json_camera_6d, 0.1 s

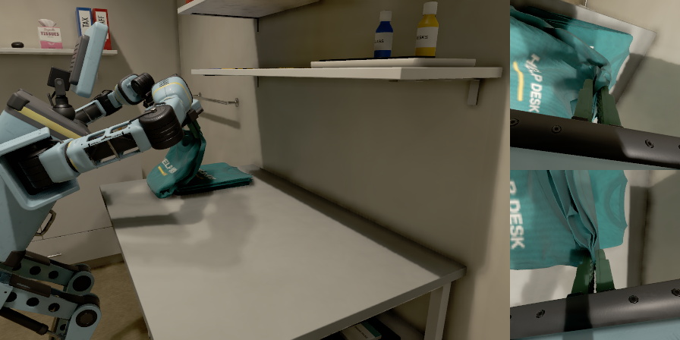R -215 -136 1339, 32 71 62, 66 -64 39, 5. L -341 -180 1489, 51 78 36, 73 -61 31, 8. Base. Camera 1236, 0 -96 -27
{"right": {"position": [-0.215, -0.136, 1.339], "rotation": [-0.677, -0.284, 0.679, 0.662, -0.639, 0.392], "gripper": 0.005}, "left": {"position": [-0.341, -0.180, 1.489], "rotation": [-0.463, -0.100, 0.881, 0.726, -0.612, 0.313], "gripper": 0.008}, "base": [0.000, 0.000, 0.000]}

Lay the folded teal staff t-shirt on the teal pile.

{"right": {"position": [-0.201, -0.123, 1.351], "rotation": [-0.672, -0.279, 0.686, 0.663, -0.638, 0.391], "gripper": 0.000}, "left": {"position": [-0.325, -0.167, 1.502], "rotation": [-0.471, -0.107, 0.875, 0.728, -0.607, 0.318], "gripper": 0.006}, "base": [0.000, 0.000, 0.000]}
